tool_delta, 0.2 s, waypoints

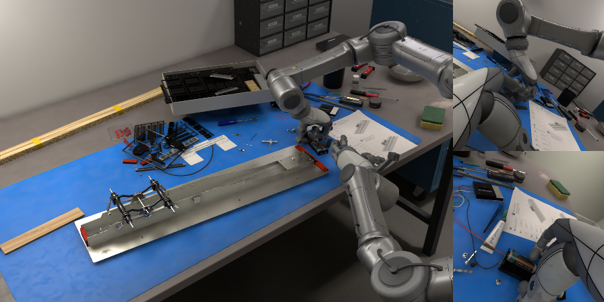R 243 937 1387, -3 100 9, 96 0 30, 22, tips 15 24 122, 17 77 123, 7 47 71, -11 46 63. L 357 871 1241, 48 31 82, 83 14 -53, 104, tips 9 10 133, 25 -112 135, 6 -113 135, -11 -113 131. Camera 1696, -1 57 82, 100 2 0

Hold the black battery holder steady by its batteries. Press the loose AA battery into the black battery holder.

R502500493500500500501t500499500i500501500m500500507r500499506 L500500500
